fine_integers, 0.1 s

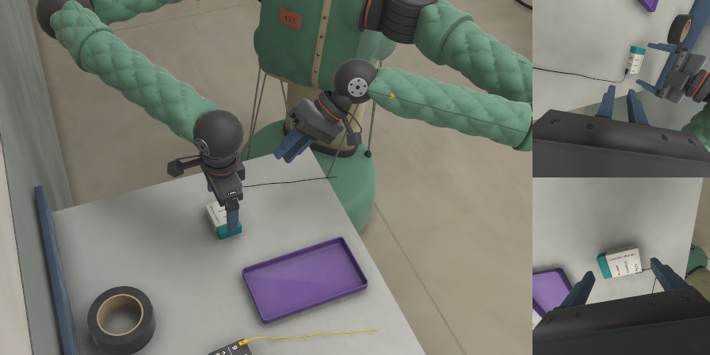R 770 71 916, 0 0 -100, -66 -75 0, 98. L 634 147 970, 53 -46 -71, 53 -47 71, 22. Camera 1436 447 1930, -59 -25 -77, -41 91 2
77014,7068,91605,29363,-11095,5,9800,63443,14686,97035,21830,9861,4153,2189

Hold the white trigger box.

77027,7053,91152,29361,-11090,1,9800,63466,14712,97024,21827,9867,4149,2189
